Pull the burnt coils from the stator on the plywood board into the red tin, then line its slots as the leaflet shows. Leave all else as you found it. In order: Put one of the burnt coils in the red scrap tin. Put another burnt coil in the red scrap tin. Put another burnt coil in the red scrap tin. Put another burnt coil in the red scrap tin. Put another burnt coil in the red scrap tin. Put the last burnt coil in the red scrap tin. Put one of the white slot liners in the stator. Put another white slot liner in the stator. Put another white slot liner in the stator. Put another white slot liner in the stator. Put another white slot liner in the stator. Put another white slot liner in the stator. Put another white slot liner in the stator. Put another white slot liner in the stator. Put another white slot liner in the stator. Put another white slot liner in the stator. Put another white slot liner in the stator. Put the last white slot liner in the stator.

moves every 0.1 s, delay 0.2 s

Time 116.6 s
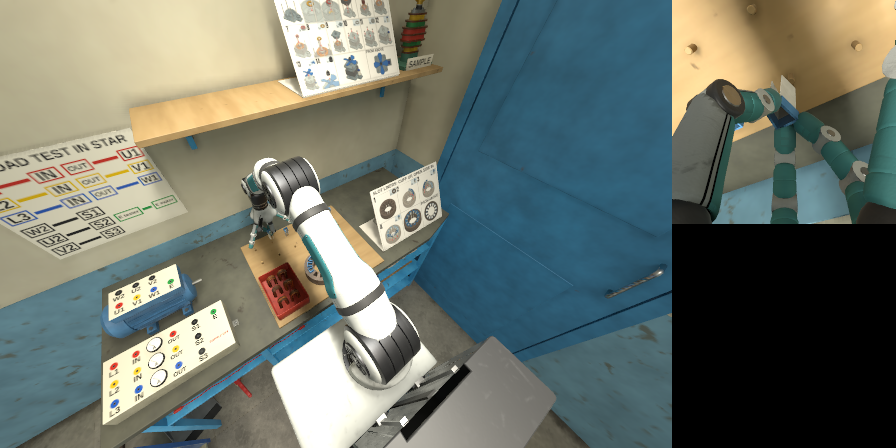C548 R430690409500600497424502564016t500483647i601467639m509513646r492512647l399467639e481568342

R540499464496456498500t500511494r503491495l507502504
R540499464496456497500i496501502l507502504
R540500464496456496500
R539500465497456496500r502491496
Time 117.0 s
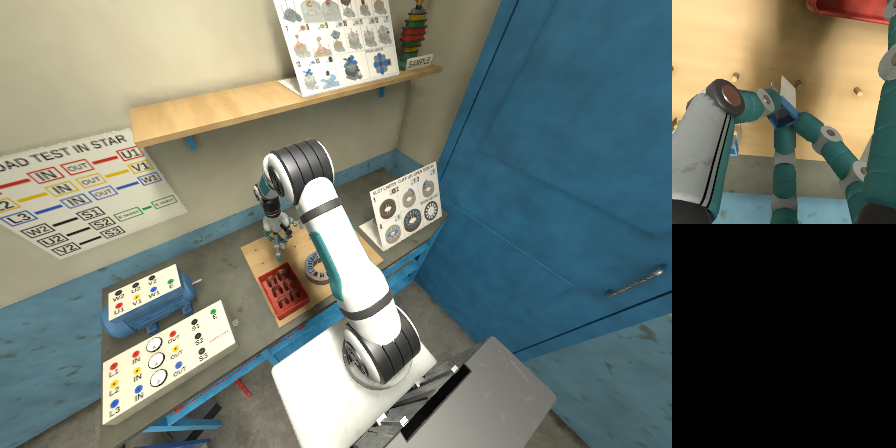C548 R446689394505600493400505505015t500483646i595469643m509513646r492512646l407470643e487557335

R539499464497456496500i498501501
R539499463498456496500
R539499464499456495500i497501501m498493497
R537501466500459495500
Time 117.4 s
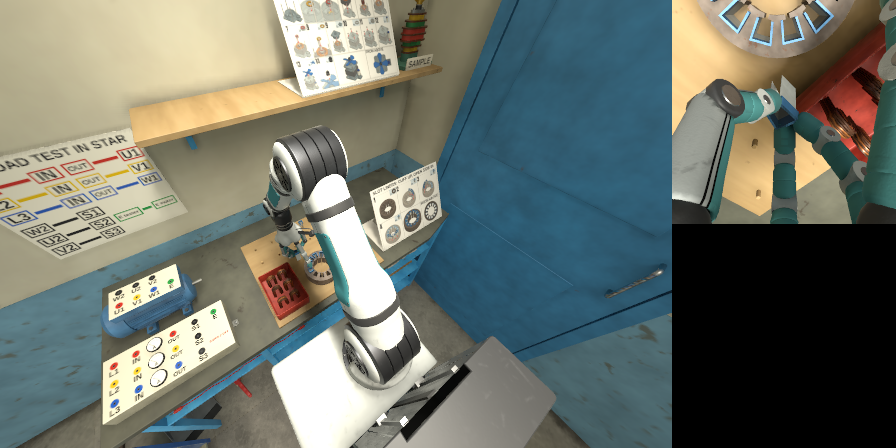C548 R461689381513599494414508450015t500483646i593470644m509513646r492512646l411471645e491551329

R527507475500470496500
R516513485500483498500
R507511494499493499500
Rt500509495i499500501m500494497r501492496
